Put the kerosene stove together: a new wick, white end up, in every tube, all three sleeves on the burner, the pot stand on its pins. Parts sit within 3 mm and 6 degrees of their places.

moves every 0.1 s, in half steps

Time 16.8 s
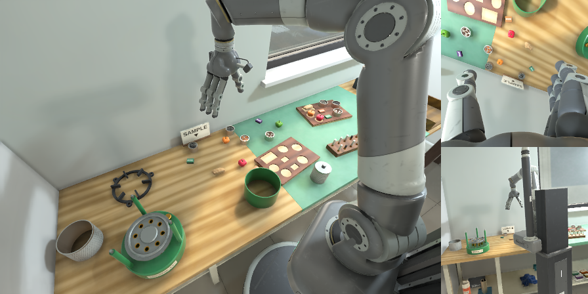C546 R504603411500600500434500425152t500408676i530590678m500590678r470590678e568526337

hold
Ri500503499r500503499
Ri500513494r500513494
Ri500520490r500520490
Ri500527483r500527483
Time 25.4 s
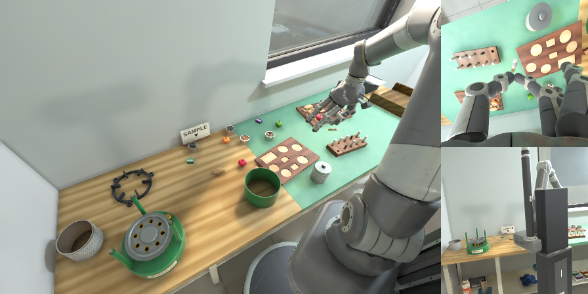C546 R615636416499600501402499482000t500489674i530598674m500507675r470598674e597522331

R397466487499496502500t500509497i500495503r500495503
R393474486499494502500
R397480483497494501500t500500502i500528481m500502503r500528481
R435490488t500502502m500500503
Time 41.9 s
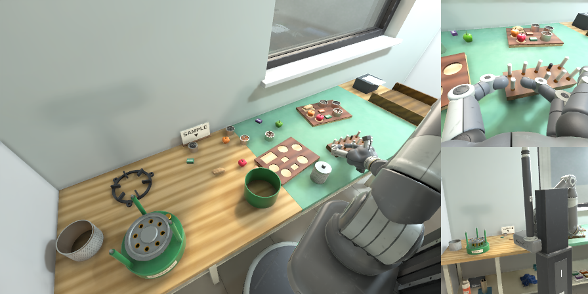C546 R641676418487539591599500514022t500476658i530625657m500521660r470625657e641551348

R502480479
R503464475
R504448473
R503430481
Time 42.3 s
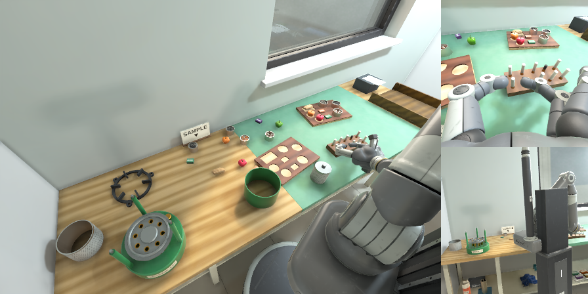C546 R642669412487539591599500514022t500476658i530625657m500521660r470625657e637544343

R501422489
R500448496
hold
hold
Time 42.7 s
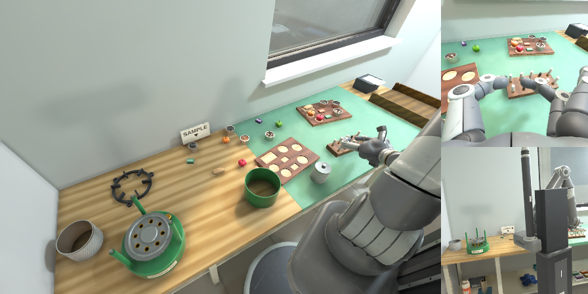C546 R642658411487539591599500514022t500476658i530625657m500521660r470625657e630535336

hold
hold
Rt500492508m500508507
Rt500474519m500529518
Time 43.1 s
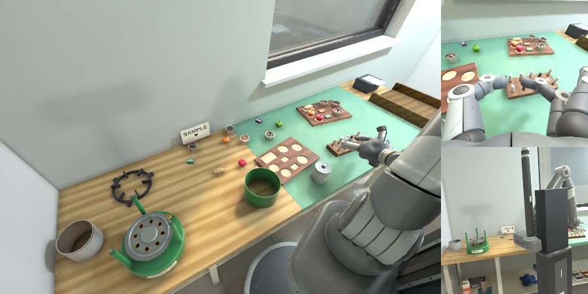C546 R642658411487539591599500514025t500475660i530625657m500523662r470625657e630535336

Rt500448520m500547519
Rt500446511m500553510
Rt500456500
Rm500523497
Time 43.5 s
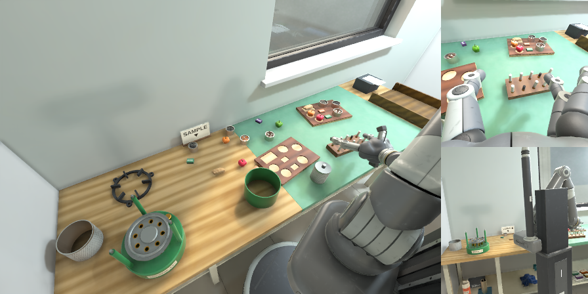C546 R642658411487539591599500514137t500420679i530625657m500580681r470625657e630535336

Rt500488497
hold
R500496500t500502499m500497499
R500476500t500511500m500489500
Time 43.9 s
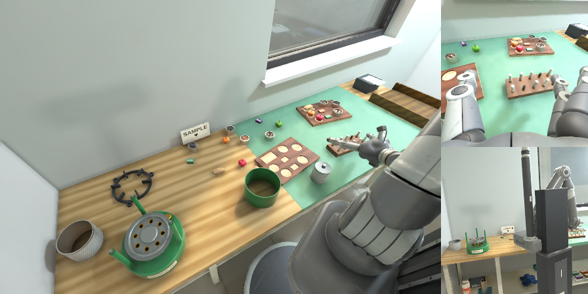C546 R642658411487539591599500514152t500409676i530625657m500589679r470625657e630535336

R500458500t500511500m500489500
R498466499t500510499m500489499
Rt500508499m500490499
Rt500507499m500489499
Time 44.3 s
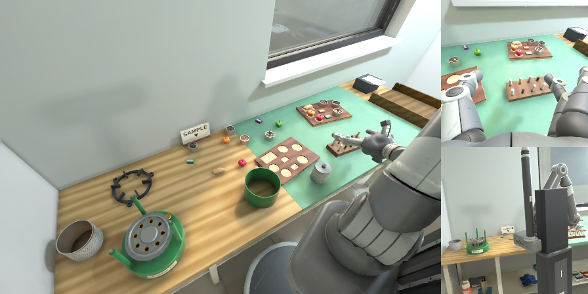C546 R642652411487539591599500514127t500422676i530625657m500573678r470625657e625531332

Rt500506500m500488500
Rt500507500m500487500
Rt500507500m500487500
R496500503501496498500t500508500m500488500
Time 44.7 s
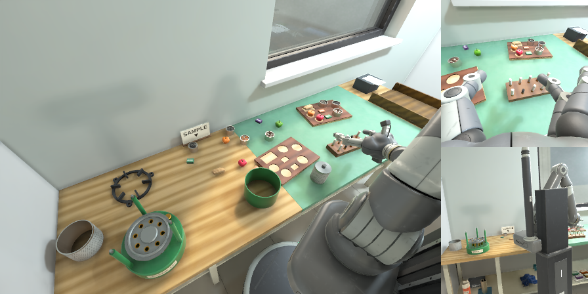C546 R642652411487539591599500514105t500430676i530625657m500558678r470625657e625531333

R489500504499492497500t500509500m500487500
R481498506498488495500t500509500m500488500
R475498510499484493500t500510500m500488500
R470498512500478491500t500510500m500488500
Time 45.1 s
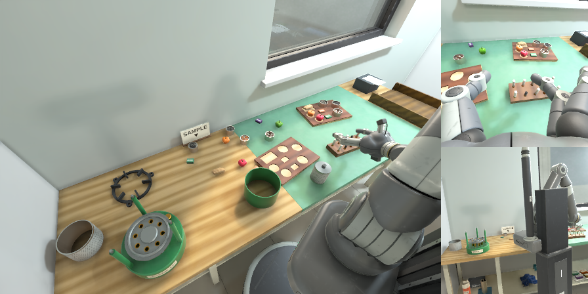C546 R639651412482539590598497521083t500438676i530625657m500545678r470625657e624531333

R466500510498474490500t500510500m500488500
R460500509497470488500t500510500m500488500
R454500508498464486500t500511500m500488500
R453502506499462484500t500512500m500488500
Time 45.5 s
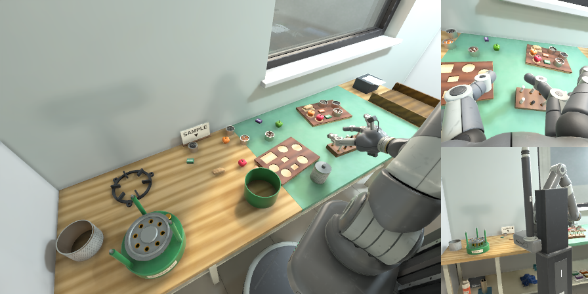C546 R629652415464543583589488544055t500451676i530625657m500529678r470625657e623531334

R454506502498460481500t500512500m500490500
R453506499497456479500t500512500m500495500
R453508495498452477500t500513500m500497500
R460510491496452476500t500513500
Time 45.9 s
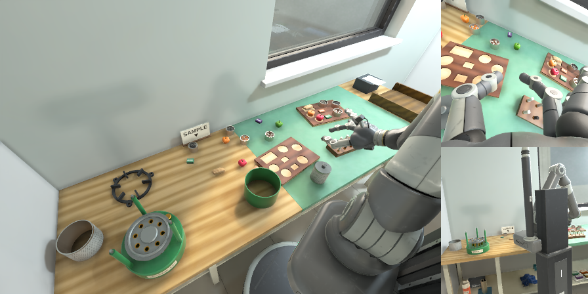C546 R618653414447552567567476571032t500465676i530625657m500520678r470625657e621530336

R468514489495450473500t500513499
R476514486497450470500t500503499i500499501m500494499
R484514483499450470500t500510496i500495505m500482493r500497503
R495514484498448468500t500502500i500500501m500498500r500500499
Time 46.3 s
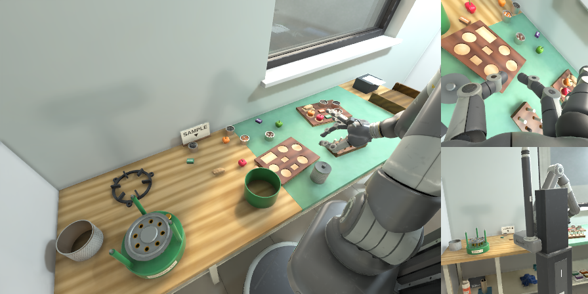C546 R613657410439565544529467590014t500475675i530624658m500513676r470624658e618530338

R503514486499448466500t500510497i500497503m500491496r500498502
R512512490499450466500t500500502i500502498m500511504r500502498
R521510493499452466500t500500502
R529506496499454466500
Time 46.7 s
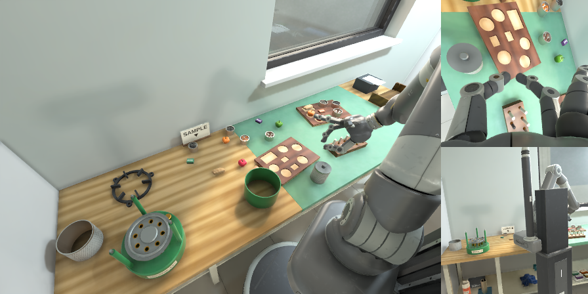C546 R615660407445581521484465593013t500479675i530622659m500515677r470623659e614530340

R533502501500454464500i500503497r500503497e484498505
R539498506500456464500m500501500e487498505
R541494511501460467500e486498506
R543492517501462467500i500504496e484498505
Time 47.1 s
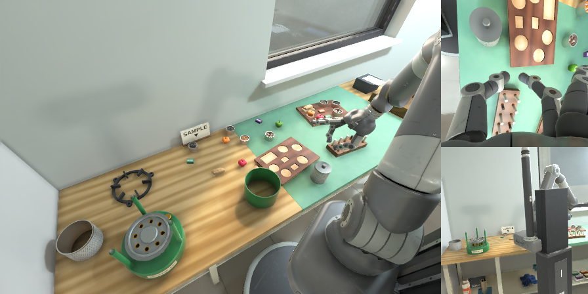C546 R624660408463593506447474581017t500478676i530622660m500519678r470622659e611530342

R541488520502464470500
R539484521501468471500
R538484523502472474500
R533482523502476477500
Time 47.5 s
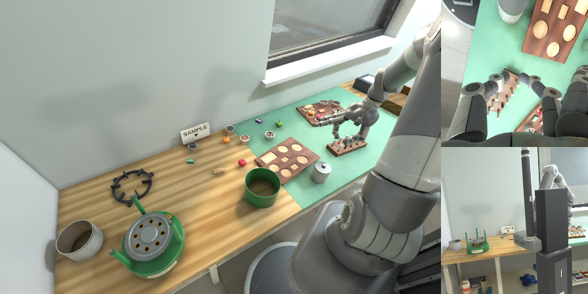C546 R634657413484599500424487564017t500478676i530622659m500519678r470622659e607530343

R528484520501478480500e494498499
R524484519502482483500
R522488515501486485500
R515488514501490489500
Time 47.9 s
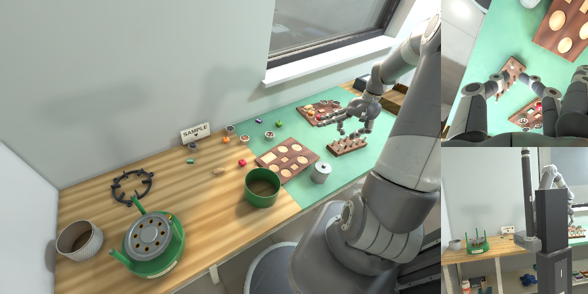C546 R640654417497600500415497552017t500478676i530622659m500519678r470622659e606529343

R509492509501494494500
hold
R502500501501498498500
R500500500
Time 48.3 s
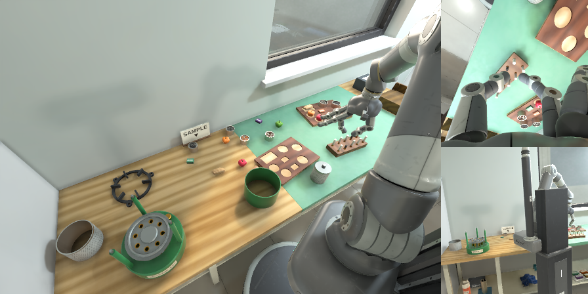C546 R641653418500600500413500550017t500478676i530622659m500519678r470622659e605529343

hold
hold
R498516499
R498534499
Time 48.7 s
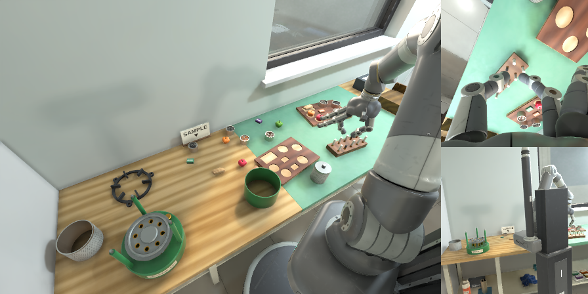C546 R641655418500600500413500549017t500478676i530622659m500519678r470622659e605530344

R500554500
R500562500500502500500
R501550498
R501530498
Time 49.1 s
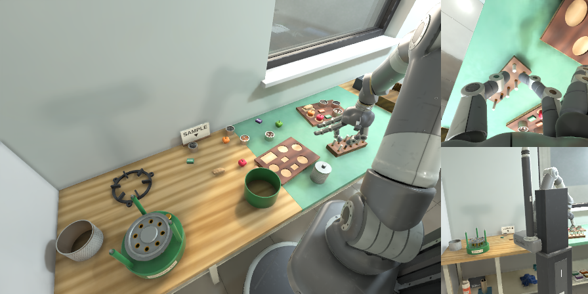C546 R641666418500600500414500550017t500478676i530622659m500519678r470622659e608534349

R498514499
hold
R500500500
hold
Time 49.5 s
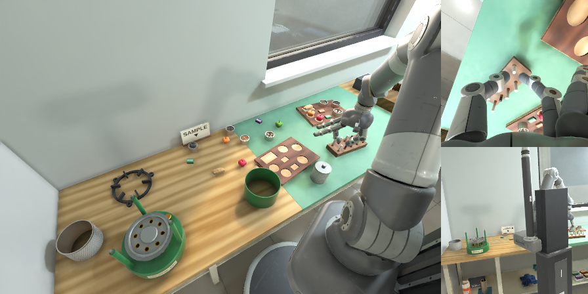C546 R641668418500600500413500550017t500478676i530622659m500519678r470622659e608534350

hold
hold
R501510498
R502520496
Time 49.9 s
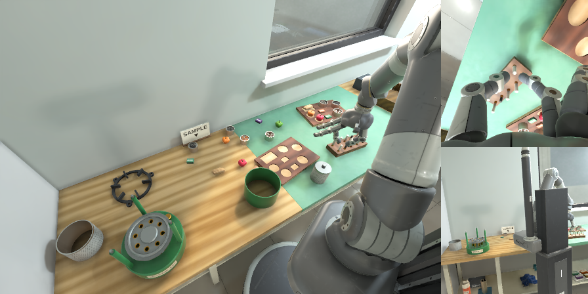C546 R641669417500600500414500550017t500478676i530622659m500519678r470622659e608535350

R502524496
R501524498
R500518500
R499510502
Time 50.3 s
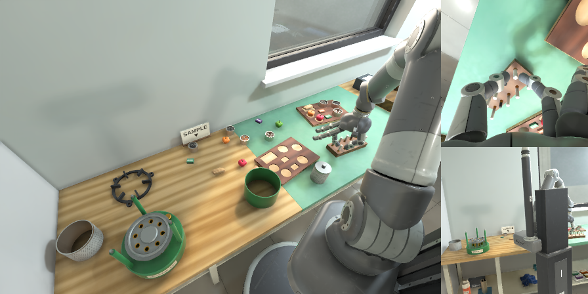C546 R641674417500600500414500550017t500478676i530622659m500519678r470622659e609537353

hold
hold
hold
R498500499t500506500i500503497m500495500r500502498
hold
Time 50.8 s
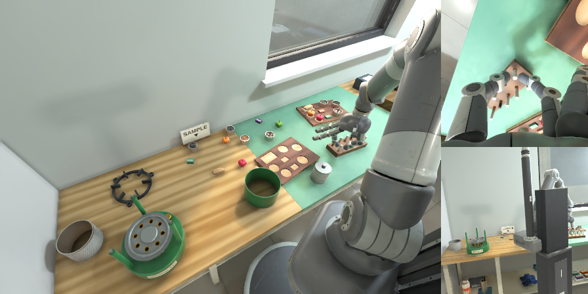C546 R641674417500600500414500550013t500481676i530622660m500517678r470622660e609537353

R498498499501500503500t500506500m500495500
Rt500506500m500495500r500503497
Rt500503500m500498500
R500498500t500504498i500502498m500493497r500503497
